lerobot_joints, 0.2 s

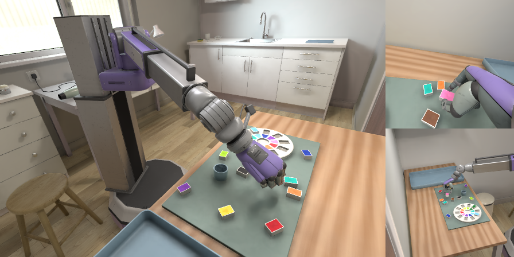R joints 48 80 250 34 -47 -13, 686 -528 865, 30 33 -89, 74 -67 -1, 3, tips 15 30 122, 16 64 122, 7 33 77, -8 29 70, -16 30 61. Torso joints 671. Base. Camera 587 -959 1245, -22 85 -48, 97 22 -6
{"j1.pos": 47.5, "j2.pos": 79.6, "j3.pos": 250.2, "j4.pos": 34.2, "j5.pos": -46.9, "j6.pos": -12.6, "grip.pos": 4, "thumb_x.pos": 14.8, "thumb_y.pos": 29.8, "thumb_z.pos": 122.0, "index_x.pos": 15.5, "index_y.pos": 63.7, "index_z.pos": 122.4, "middle_x.pos": 6.6, "middle_y.pos": 32.6, "middle_z.pos": 77.1, "ring_x.pos": -8.3, "ring_y.pos": 29.2, "ring_z.pos": 70.1, "little_x.pos": -16.3, "little_y.pos": 30.2, "little_z.pos": 60.5, "t1.pos": 671.1, "forward.pos": 0.0, "left.pos": 0.0, "turn_left.pos": 0.0}

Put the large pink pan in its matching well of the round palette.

{"j1.pos": 47.6, "j2.pos": 79.6, "j3.pos": 250.1, "j4.pos": 34.3, "j5.pos": -47.0, "j6.pos": -12.8, "grip.pos": 0, "thumb_x.pos": 16.1, "thumb_y.pos": 43.3, "thumb_z.pos": 117.8, "index_x.pos": 17.3, "index_y.pos": 52.4, "index_z.pos": 120.6, "middle_x.pos": 6.6, "middle_y.pos": 31.4, "middle_z.pos": 72.5, "ring_x.pos": -8.3, "ring_y.pos": 28.6, "ring_z.pos": 65.6, "little_x.pos": -15.9, "little_y.pos": 30.1, "little_z.pos": 58.6, "t1.pos": 671.1, "forward.pos": -0.2, "left.pos": 0.2, "turn_left.pos": 0.0}
